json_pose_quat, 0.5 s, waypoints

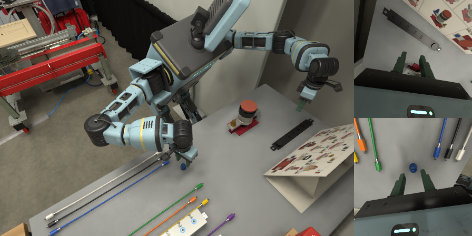R 400 -374 66, 0 0 -100, -99 -14 0, 40. L 622 144 180, 0 0 -100, 16 -99 0, 35. Base. Camera 718 -681 884, -48 43 -77, 70 72 -4
{"right": {"position": [0.400, -0.374, 0.066], "rotation": [0.002, 0.757, -0.654, -0.001], "gripper": 0.040}, "left": {"position": [0.622, 0.144, 0.180], "rotation": [0.002, -0.997, -0.081, -0.002], "gripper": 0.035}, "base": [0.000, 0.000, 0.000]}

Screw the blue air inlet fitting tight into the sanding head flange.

{"right": {"position": [0.398, -0.374, 0.027], "rotation": [-0.002, 0.799, -0.601, 0.000]}, "left": {"rotation": [0.002, -0.997, -0.082, -0.003]}}
